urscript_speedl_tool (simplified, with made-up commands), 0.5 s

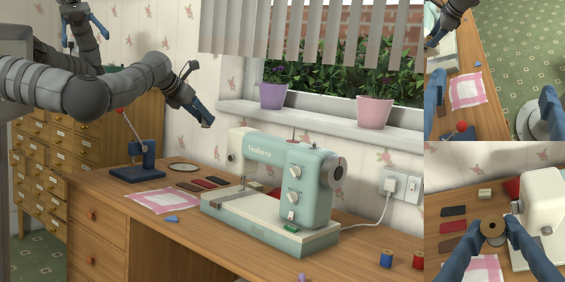R -3 229 1375, 61 60 52, 66 -1 -75, 26. L -419 13 1516, 45 61 -65, -89 25 -38, 124. Camera 527, 2 21 98, 100 -7 0

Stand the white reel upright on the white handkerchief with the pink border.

right: speedl(in_tool([-0.158, -0.152, 0.103, 0.32, 0.00, -0.24]), a=5)
right: rq_move(214)
left: speedl(in_tool([0.000, 0.000, 0.000, 0.00, 0.00, 0.00]), a=5)
left: rq_move(0)
